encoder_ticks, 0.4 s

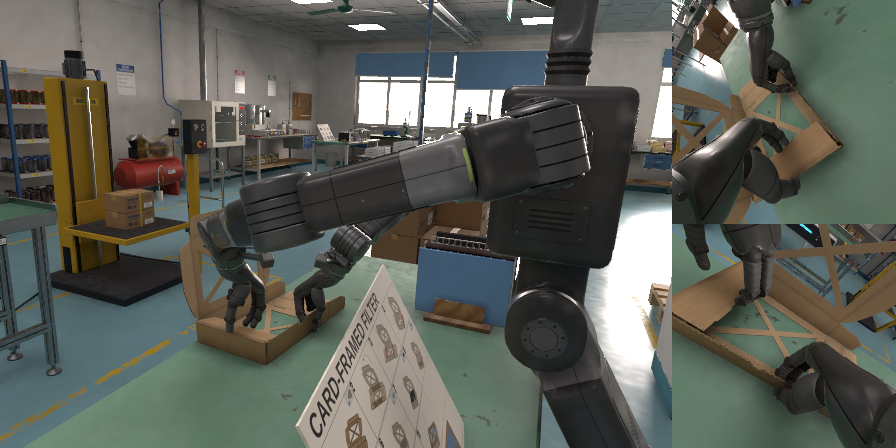R joints 63 26 -100 93 33 -62 93, 452 -53 14, -13 12 -98, 99 -7 -14, 0, tips 16 38 124, 26 49 123, 5 49 122, -10 43 56, -22 42 51. L joints 72 23 -94 61 100 -55 -66, 539 100 64, 13 21 -97, 7 97 22, 49, tips 15 -16 124, 23 -82 125, 7 -78 125, -10 -40 66, -21 -39 60. Torso joints 387. Base. Camera -7 856 502, 40 -89 -23, -91 -41 4
2766,2346,909,3108,2418,1337,3107,0,16,38,124,26,49,123,5,49,122,-10,43,56,-22,42,51,2868,2309,980,2744,3191,1423,1300,49,15,-16,124,23,-82,125,7,-78,125,-10,-40,66,-21,-39,60,387,0,0,2048

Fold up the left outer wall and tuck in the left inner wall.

2759,2341,905,3095,2416,1345,3107,0,20,74,104,20,37,117,5,39,116,-11,43,56,-21,41,51,2856,2306,1004,2707,3230,1397,1258,46,15,-16,124,24,-77,125,7,-77,126,-10,-41,65,-21,-39,60,386,0,0,2048
